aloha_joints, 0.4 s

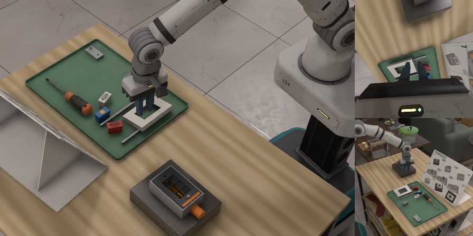R joints 13 38 86 0 56 81, 650 -130 148, 0 0 -100, 100 -6 0, 19. Torso joints 483. Camera 1292 722 1320, -44 -49 -75, -79 61 6
[0.219, 0.661, 1.500, 0.004, 0.981, 1.414, 0.18, 0.483]

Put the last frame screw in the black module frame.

[0.403, 0.697, 1.446, -0.002, 0.999, 0.691, 0.18, 0.483]
